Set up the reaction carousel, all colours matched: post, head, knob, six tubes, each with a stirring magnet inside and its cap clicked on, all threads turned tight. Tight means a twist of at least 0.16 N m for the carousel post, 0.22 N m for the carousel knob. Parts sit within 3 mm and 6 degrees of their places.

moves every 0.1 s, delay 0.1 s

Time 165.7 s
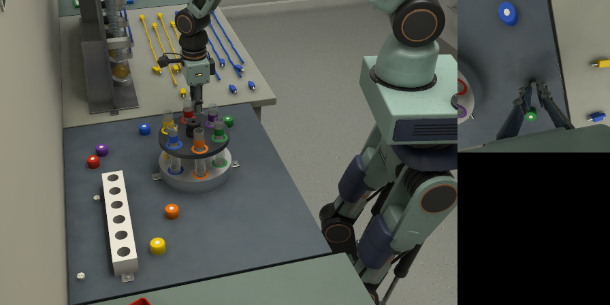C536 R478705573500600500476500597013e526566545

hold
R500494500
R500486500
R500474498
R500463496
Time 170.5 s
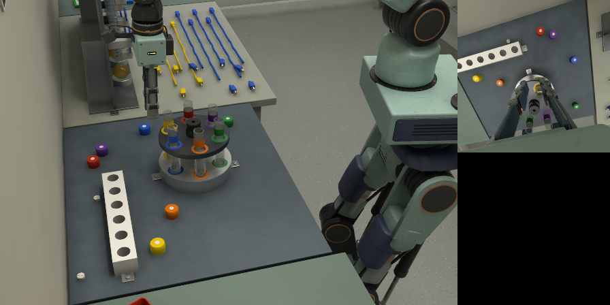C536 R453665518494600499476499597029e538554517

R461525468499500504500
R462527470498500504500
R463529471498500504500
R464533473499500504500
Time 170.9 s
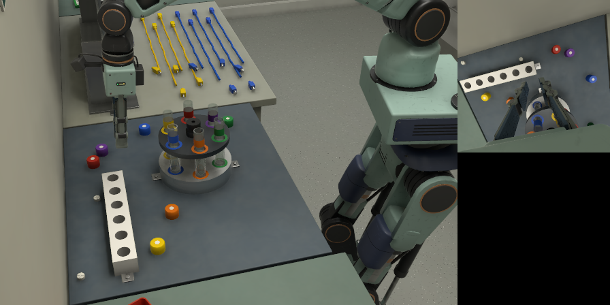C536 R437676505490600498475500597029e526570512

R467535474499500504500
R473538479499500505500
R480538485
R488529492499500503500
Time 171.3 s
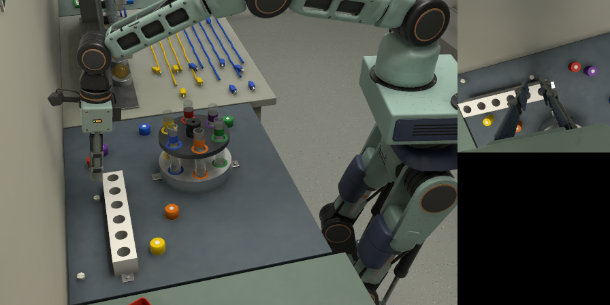C536 R424691494486599497475499597029e517591509

R494519497
R498509500499501502500
R499504500
R499501500
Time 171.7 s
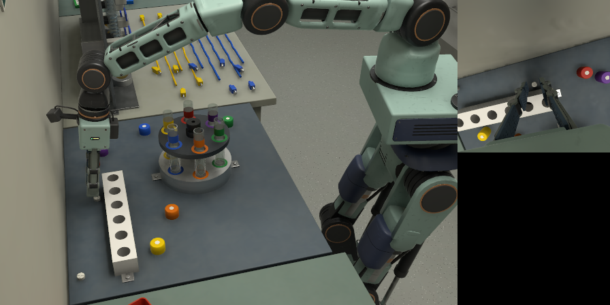C536 R422699493484599496476500597029e515599509

hold
hold
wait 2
R501506500
R502512499
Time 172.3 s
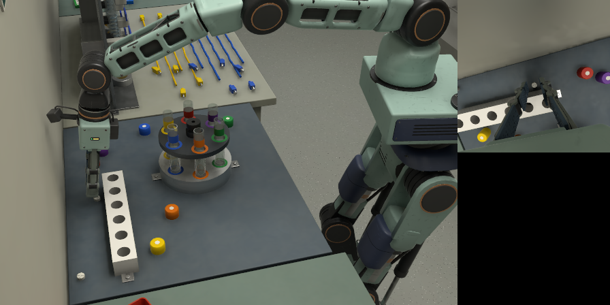C536 R422699493483599496476500597029e515599509

R502515499
R501514500
R501509500
R500503500
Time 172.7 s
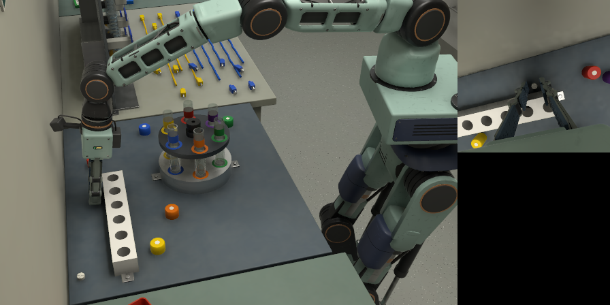C536 R423705493483599496476500597029e515602508

hold
R500499500500500500470
hold
hold
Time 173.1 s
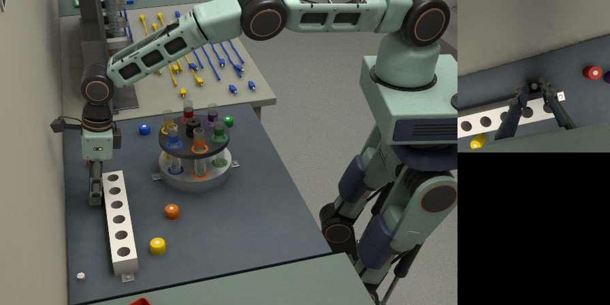C536 R423705493483599496476500597024e515602508

hold
hold
hold
hold
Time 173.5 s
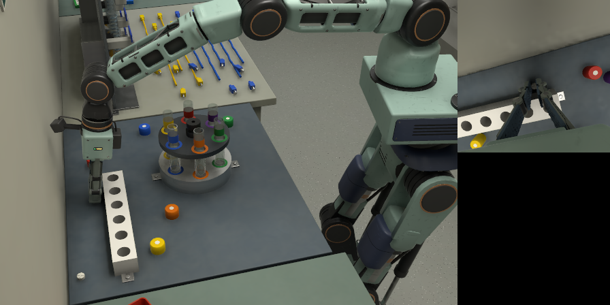C536 R423705493483599496476500597013e515602508

hold
R500493500
R500484500
R501470500e505481496
R503460501
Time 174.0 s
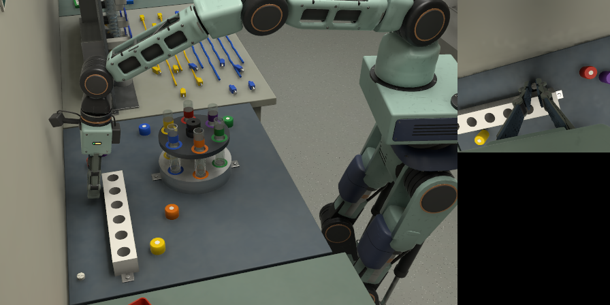C536 R423700493483598496476500597013e515600508

R508450503
R516449506
R525454509
R532459511
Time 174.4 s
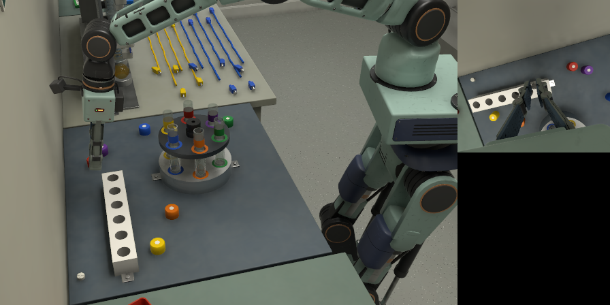C536 R427680494483598496476500597013e521583507

R539467514
R544474516
R547480517
R549483517
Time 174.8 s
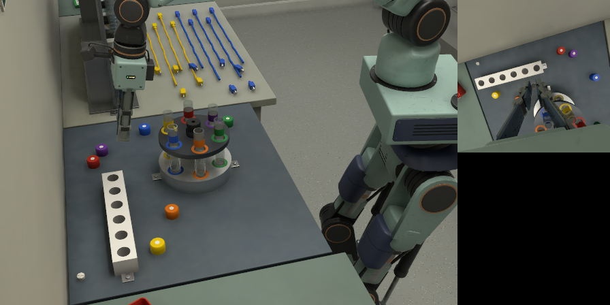C536 R445666501482598496476500597013e534560509

R547487516
R543491515
R530498511
R516503506
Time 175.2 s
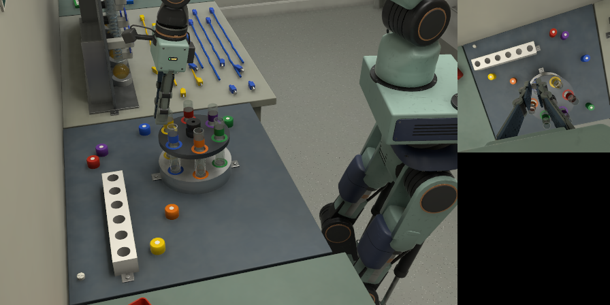C536 R464660507482598496476500597013e550545514

R506504503
R503502501
R501501500500499500500
hold
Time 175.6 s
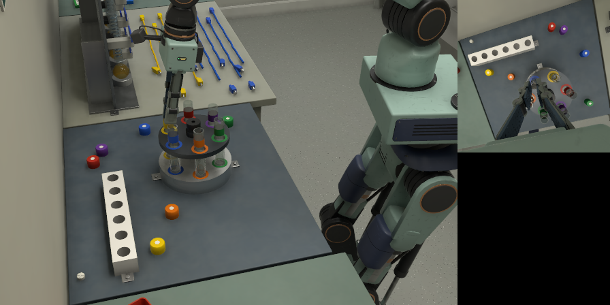C536 R467662508483599496476500597013e552543515

R500500500500500500500
hold
hold
hold
R499504500
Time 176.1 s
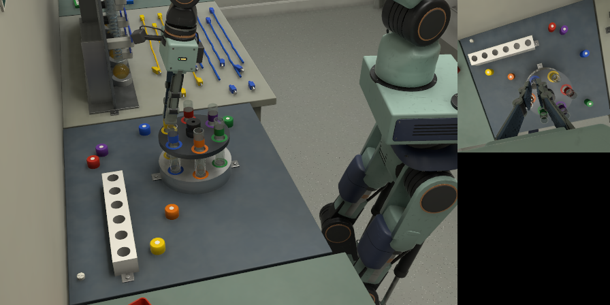C536 R467662508483598496476500597013e552543515

R499507500
R500508500
R500506500
R500504500
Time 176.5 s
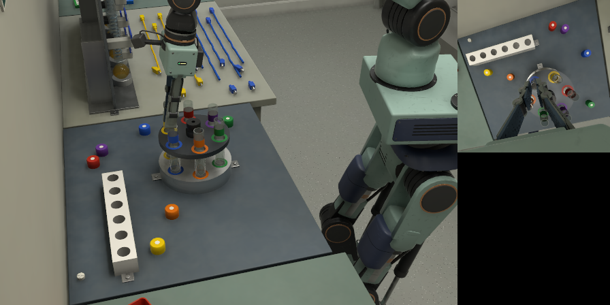C536 R467664508483599496476500597013e551544515

hold
hold
hold
R500500501500500500510
R500500501500500500506
